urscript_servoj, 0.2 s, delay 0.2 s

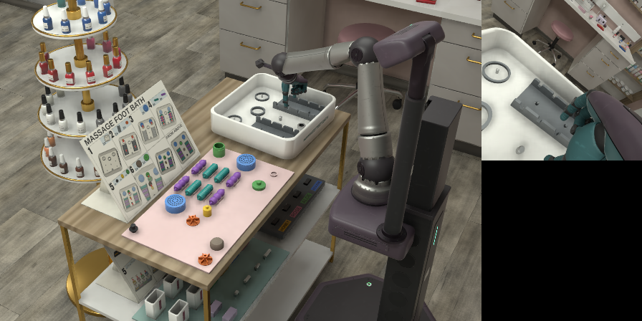R joints 43 27 29 93 -56 62 98, 505 -283 116, 0 -1 -100, 2 -100 1, 37, tips 15 10 125, 15 81 125, 6 43 74, -10 40 66, -21 39 60. Torso joints 549. Base. Camera -449 1700 1474, 41 -69 -60, -86 -51 0
servoj([0.7530, 0.4717, 0.5028, 1.6147, -0.9844, 1.0892, 1.7056])
rq_move(156)
set_thumb([0.015, 0.010, 0.125])
set_index([0.015, 0.081, 0.125])
set_middle([0.006, 0.043, 0.074])
set_ring([-0.010, 0.040, 0.066])
set_little([-0.021, 0.039, 0.060])
set_torso([0.549])
set_base([0.000, 0.000, 0.0000])

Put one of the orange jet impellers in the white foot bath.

servoj([0.6071, 0.3676, 0.6018, 1.7710, -0.9627, 1.1378, 1.8290])
rq_move(192)
set_thumb([0.015, 0.017, 0.125])
set_index([0.015, 0.072, 0.126])
set_ring([-0.010, 0.040, 0.065])
set_little([-0.021, 0.040, 0.059])
set_base([0.000, 0.000, -0.0001])
